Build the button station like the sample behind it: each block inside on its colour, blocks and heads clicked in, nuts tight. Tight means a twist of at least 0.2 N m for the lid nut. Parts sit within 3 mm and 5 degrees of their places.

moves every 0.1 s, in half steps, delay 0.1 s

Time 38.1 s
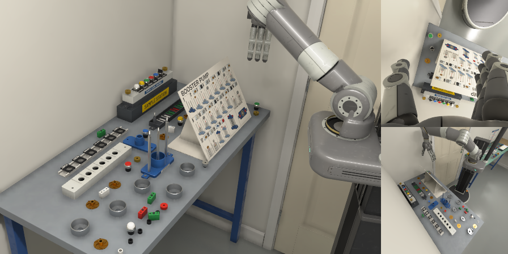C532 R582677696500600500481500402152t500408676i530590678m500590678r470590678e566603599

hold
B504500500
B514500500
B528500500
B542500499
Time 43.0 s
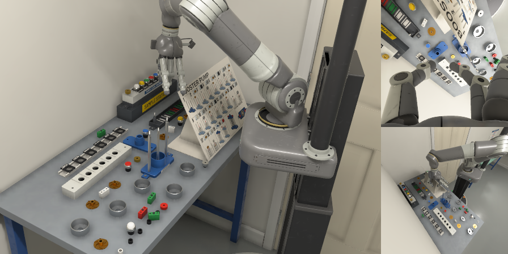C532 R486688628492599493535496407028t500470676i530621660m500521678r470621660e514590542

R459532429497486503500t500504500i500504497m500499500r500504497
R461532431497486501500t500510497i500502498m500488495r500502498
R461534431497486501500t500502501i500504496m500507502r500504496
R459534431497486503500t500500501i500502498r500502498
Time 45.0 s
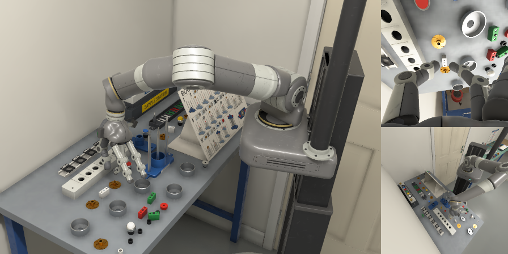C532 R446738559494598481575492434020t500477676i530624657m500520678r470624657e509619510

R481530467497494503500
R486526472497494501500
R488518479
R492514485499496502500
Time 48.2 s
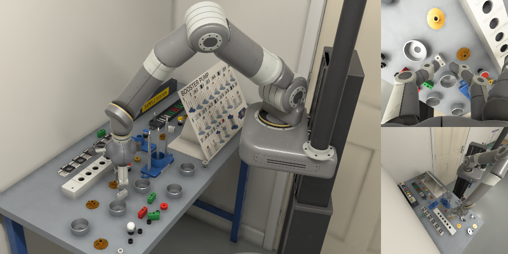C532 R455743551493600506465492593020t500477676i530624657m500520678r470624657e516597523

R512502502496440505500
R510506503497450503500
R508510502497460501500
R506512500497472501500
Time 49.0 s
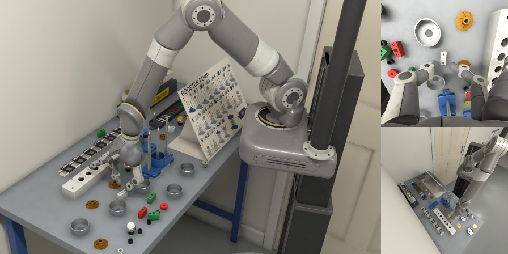C532 R458746551488599497421492561020t500477676i530624657m500520678r470624657e512590544

hold
R499506502
R499516502
R500522500
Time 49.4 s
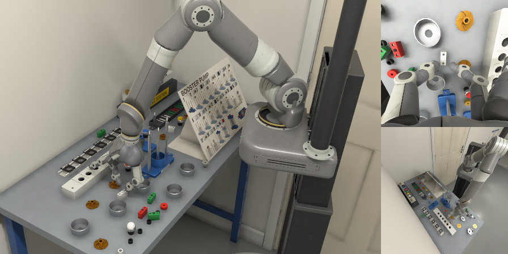C532 R458747551488599497421492561020t500477676i530624657m500520678r470624657e512591544

R500524500
R501520503
R501516503
R500510500
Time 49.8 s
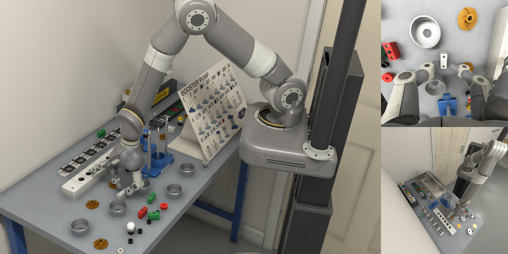C532 R458752551488599497421492561020t500477676i530624657m500520678r470624657e509594545

R500506500
hold
hold
R500500500
hold
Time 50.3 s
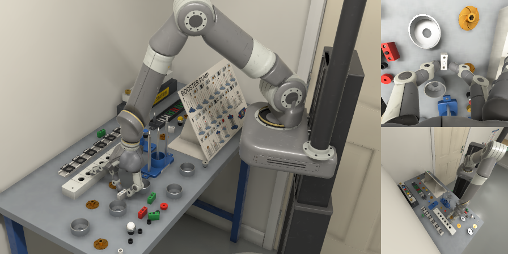C532 R458753551488599497421492561020t500477676i530624657m500520678r470624657e508595546

Rt500504500m500496500
Rt500505500
Rt500505500m500495500
Rt500505500m500495500
Rt500502500m500495500
Rt500502499i500499501m500497499r500499501
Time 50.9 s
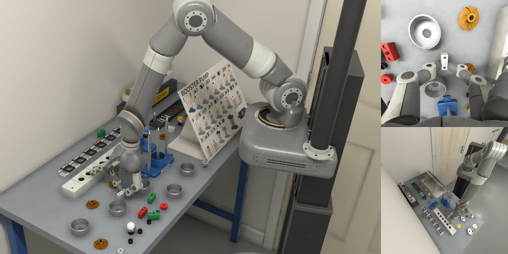C532 R458753551488599497421492561011t500482676i530624657m500516678r470624657e508595546

Rt500505497i500495505m500493496r500495505
Rt500508497i500493506m500489495r500493506
R500496500i500493506r500493506
R500480500i500492506r500492506
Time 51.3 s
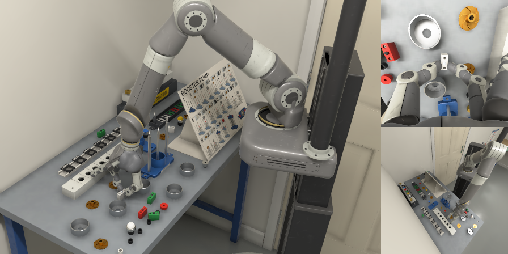C532 R458753551488599497421492561009t500482676i530619662m500515677r470619662e508595546

R500464506499504502500i500492506r500492506
R501456532500516500500i500492506r500492506
R499454563500528500500i500492505r500492505
R501456592500542500500t500507497i500493505r500493505e520478508
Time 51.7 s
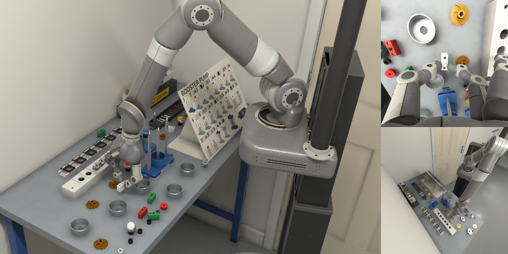C532 R458745556487599498426492567009t500483676i530611668m500515677r470611668e512590546

R502460614500554500500
R502464620500558500500i500496502r500496502
R504468623500560500500i500502499r500502499
R506478623501560498500i500502498r500502498
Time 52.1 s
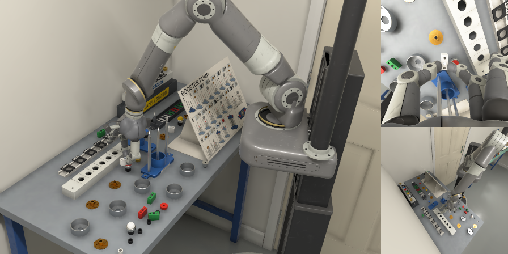C532 R458737581487599503459492591009t500483675i530603673m500515677r470603673e515586549

R511490627501562498500i500499500r500499500
R515496628500562500500
R519496627502562501500i500495503r500495503
R526496625502562501500i500495503r500495503
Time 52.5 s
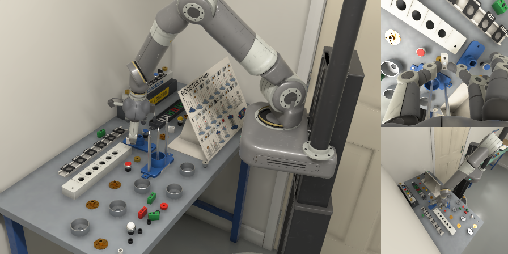C532 R461734609490599508505493600009t500483675i530603672m500515677r470603672e511589555

R531496623502560501500
R535494624500550500500
R540494621500538500500
R544496621502522501500
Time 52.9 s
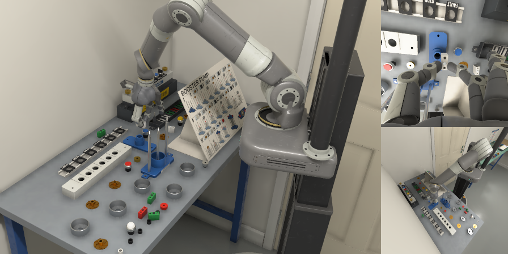C532 R468733636494599511546493589009t500483675i530599675m500515677r470599675e505595563

R549496620e496516574
R553496619
R553500613
R545524598
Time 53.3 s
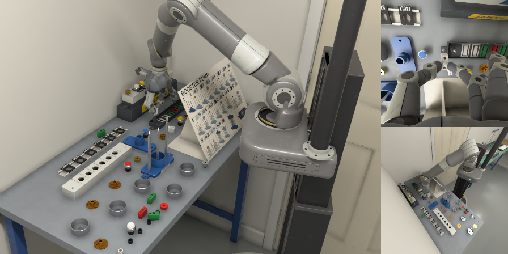C532 R479732662495599512551493586009t500483675i530599675m500515677r470599675e504599580

R536552578
R526564552
R516562530
R507546513
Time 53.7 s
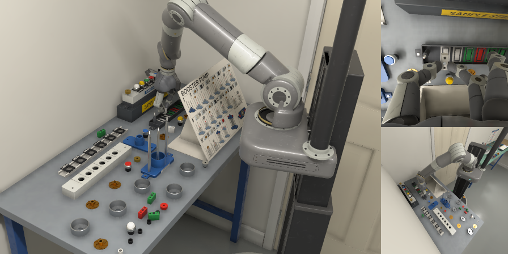C532 R486743678495599511551493586009t500483675i530599675m500515677r470599675e504607597

R501530503
R500518500
R500510500
hold
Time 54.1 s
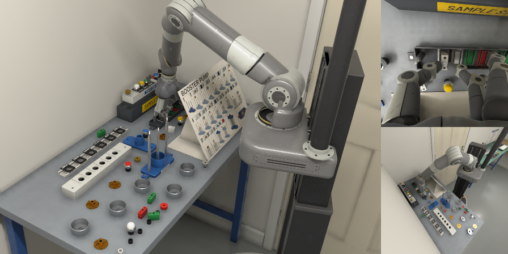C532 R487750679495599512551492586009t500483675i530599675m500515677r470599675e503612601

hold
hold
R498500499502498501500
R498502499501496503500
R500504500
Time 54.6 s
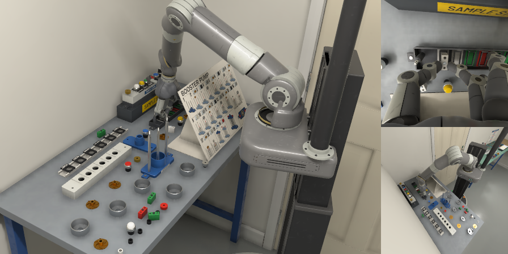C532 R487750679494599513550492586009t500483675i530599675m500515677r470599675e503612601

R502506501
R500508500
R500508500
hold
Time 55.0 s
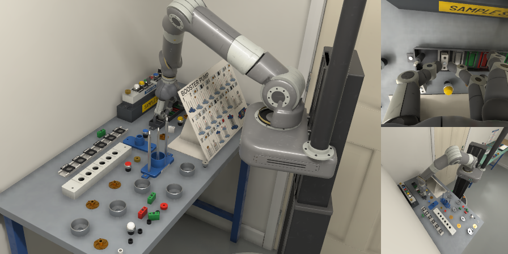C532 R487752679493599512549492587009t500483675i530599675m500515677r470599675e504612602

hold
hold
Rt500503499m500494498
R500498500t500500501m500499500
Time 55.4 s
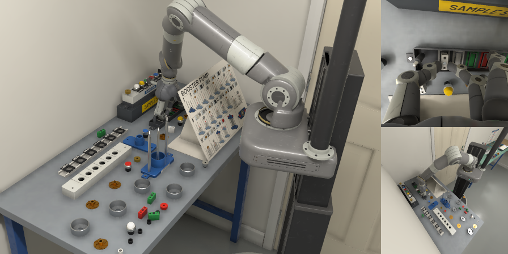C532 R487752679493599512549492587009t500483675i530599675m500515678r470599675e504612602

Rt500499500m500501500
Rt500497500m500503500
R500498500t500497499m500504499
R500496500
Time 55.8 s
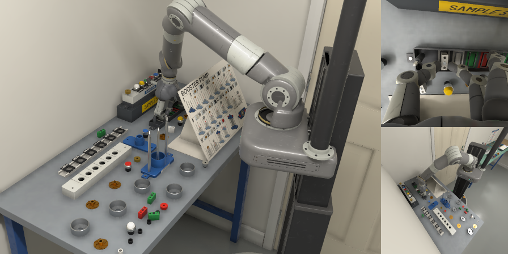C532 R487752679493599512549492587014t500480676i530599675m500517678r470599675e504612602

R500490500t500498500i500507496m500502500r500507496
R501484498t500498500i500514491r500514491
R501478498i500515491m500501501r500515491
R500478500i500514490r500514490
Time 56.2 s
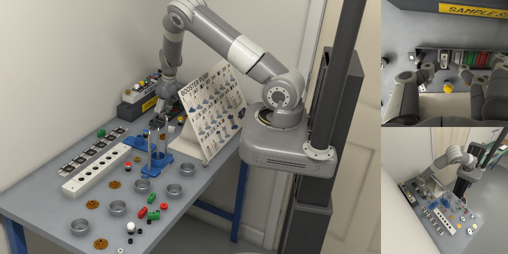C532 R487749679493599513549492587019t500478676i530608670m500520678r470608670e504611601

R500486500i500513490r500513490
Ri500510492r500510492
hold
hold
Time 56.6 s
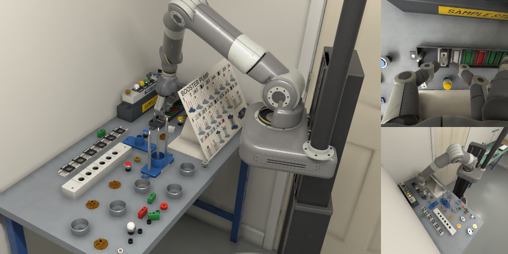C532 R487747679493599513549492587020t500477676i530623659m500521678r470623659e505609600

R497498503499500497500t500504500i500501499m500495500r500501499
R494498505496500492500
R492500504495500490500t500504500m500495500
R494502505495500490500t500504500m500495500
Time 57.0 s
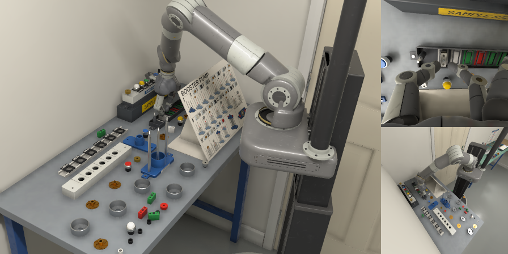C532 R486746679497599511549492587013t500480676i530623659m500517678r470623659e503611600

R494502506494500492500t500504500i500502498m500495500r500502498
R494502505496500492500t500504500m500495500
R497502503497500495500t500504500m500494500
R498504499t500504501m500494500
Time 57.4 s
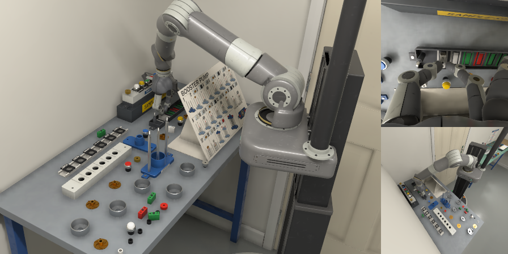C532 R485747680503600507549492587004t500484676i530622659m500511678r470622659e500616600

R500508500t500504501m500496500
R500514500t500505500
R500516500t500504498i500502498m500493497r500502498
R501512498t500507497i500499500m500487495r500499500
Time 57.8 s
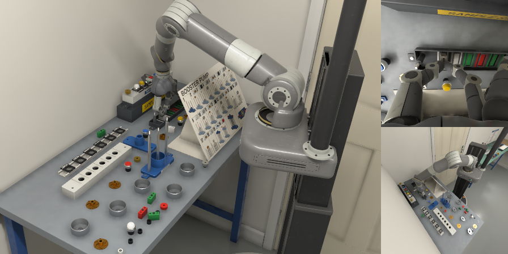C532 R485749680503600507549492587000t500488676i530622659m500508679r470622659e500618600

R503514499t500504498m500490496
R503518499
R501520496i500503498r500503498
R501522496
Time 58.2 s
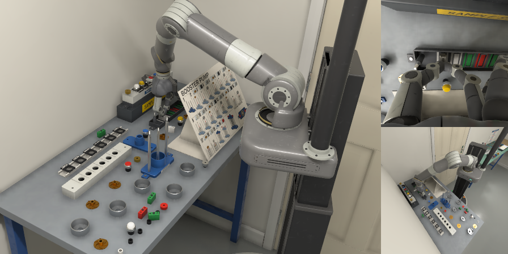C532 R485749680503600507549492587000t500490675i530617664m500506678r470617664e500618601

hold
R501524498
hold
hold
R501516498t500502500m500496499
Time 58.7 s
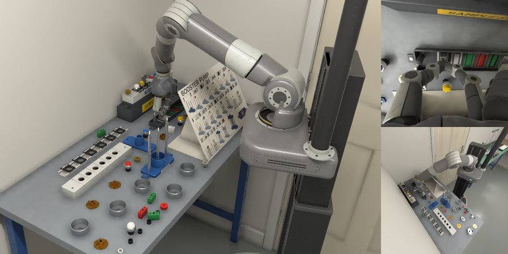C532 R485749680503600508549492587000t500490675i530621661m500506677r470621661e500618601

R501508498t500500501m500500501
R501496498t500498500m500501500
R503486499501498498500t500497500m500503500
R501486496500488500500t500495499m500504499
